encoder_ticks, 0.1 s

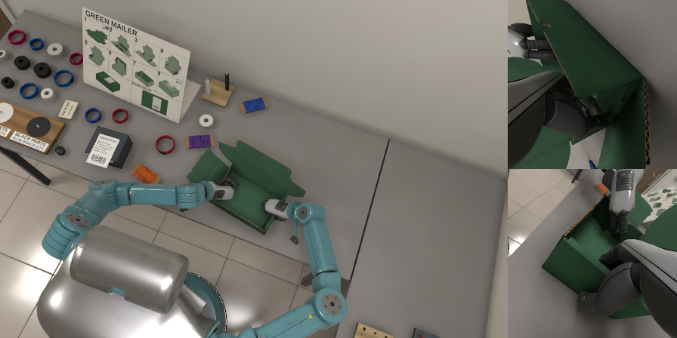R joints 77 35 -85 77 107 -57 -62, 518 -117 20, 0 1 -100, -4 100 1, 16, tips 15 32 123, 20 63 124, 5 64 123. L joints 37 25 -53 115 6 -70 -29, 517 92 34, 65 36 -66, -33 93 18, 0, tips 15 -41 124, 22 -53 119, 4 -53 116. Torso joints 273. Base. Camera 146 -209 1381, 32 17 -93, 58 -81 5
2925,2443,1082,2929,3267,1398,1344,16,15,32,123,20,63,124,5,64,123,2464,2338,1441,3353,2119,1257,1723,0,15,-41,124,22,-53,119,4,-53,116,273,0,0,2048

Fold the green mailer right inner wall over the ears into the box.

2924,2442,1081,2927,3265,1398,1344,0,18,55,115,20,45,118,4,58,121,2462,2338,1441,3353,2113,1260,1725,0,22,-74,106,20,-38,111,5,-42,109,272,0,0,2048
